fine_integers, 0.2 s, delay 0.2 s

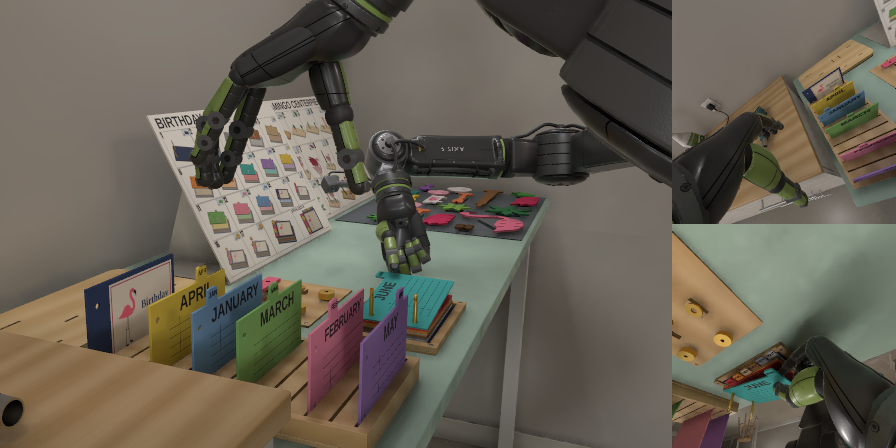R 455 -223 25, -26 93 -27, -17 -32 -93, 2, tips 15 35 124, 16 59 126, 6 44 71, -10 41 62, -22 40 56. L 457 239 240, 0 0 -100, -100 0 0, 96, tips 15 12 123, 21 -106 124, 4 -106 125, -13 -107 122, -28 -104 102. Base. Camera 261 763 331, 27 -93 -23, -96 -29 2
45504,-22290,2498,-18623,-153,3669,172,1521,3474,12419,1589,5922,12581,619,4372,7138,-1037,4108,6160,-2181,4019,5639,45677,23869,24014,22202,-22207,-32,9600,1507,1200,12308,2108,-10564,12424,400,-10618,12530,-1253,-10691,12154,-2813,-10436,10222,0,0,0

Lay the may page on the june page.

45548,-23644,2669,-19859,177,3877,173,1463,3487,12418,1590,5871,12573,621,4391,7393,-1032,4085,6523,-2100,3985,5881,45676,23870,24017,22204,-22208,-24,9600,1507,1200,12308,2108,-10564,12424,399,-10618,12530,-1253,-10691,12154,-2813,-10436,10222,-13,22,2
